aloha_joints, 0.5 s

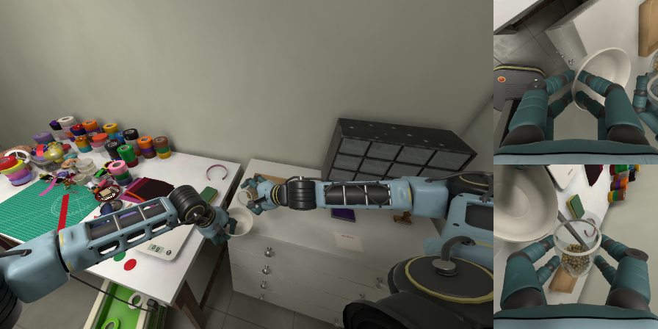R joints 50 83 -74 129 27 -36 71, 507 -266 161, 76 21 -62, 64 -4 77, 51, tips 19 -32 130, 19 35 131, -19 36 131, -19 -31 131. L joints 82 4 -100 80 -98 54 3, 456 -146 108, 10 -39 -91, 23 -89 40, 0, tips 18 8 130, 19 -7 130, -19 -7 131, -19 8 131. Torso joints 731. Camera 129 -43 643, 69 -37 -62, -48 -88 0
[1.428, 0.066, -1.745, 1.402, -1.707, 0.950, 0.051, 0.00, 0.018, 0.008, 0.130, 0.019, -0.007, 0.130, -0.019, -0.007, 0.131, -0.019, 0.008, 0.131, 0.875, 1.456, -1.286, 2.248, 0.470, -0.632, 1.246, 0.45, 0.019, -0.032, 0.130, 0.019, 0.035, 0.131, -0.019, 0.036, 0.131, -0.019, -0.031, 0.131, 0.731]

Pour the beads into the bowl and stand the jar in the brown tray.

[1.428, 0.067, -1.745, 1.403, -1.707, 0.949, 0.051, 0.00, 0.018, -0.011, 0.119, 0.018, 0.021, 0.112, -0.020, 0.021, 0.113, -0.020, -0.021, 0.111, 0.874, 1.456, -1.286, 2.249, 0.466, -0.632, 1.248, 0.32, 0.018, -0.010, 0.124, 0.019, -0.001, 0.120, -0.019, 0.001, 0.120, -0.019, 0.003, 0.119, 0.731]
